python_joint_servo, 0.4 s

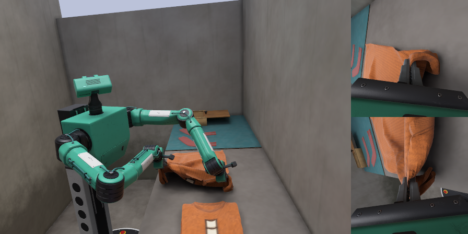R joints 82 25 -95 123 75 -40 85, 396 117 173, -6 73 -68, 23 -65 -72, 3. L joints 92 9 -125 63 -107 96 -113, 726 223 87, 10 75 -65, 23 -66 -72, 3. Torso joints 637. Base. Camera 1049 -1055 840, -41 87 -28, 91 41 -8
right.servo_j([1.431, 0.441, -1.664, 2.141, 1.310, -0.694, 1.487])
right.gripper.move(0.003)
left.servo_j([1.607, 0.160, -2.173, 1.098, -1.861, 1.683, -1.977])
left.gripper.move(0.003)
torso.move(0.637)
base.move(0.000, 0.000, 0.000)

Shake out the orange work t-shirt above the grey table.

right.servo_j([1.458, 0.435, -1.646, 2.182, 1.420, -0.734, 1.460])
right.gripper.move(0.000)
left.servo_j([1.594, 0.174, -2.148, 1.171, -1.812, 1.722, -1.901])
left.gripper.move(0.000)
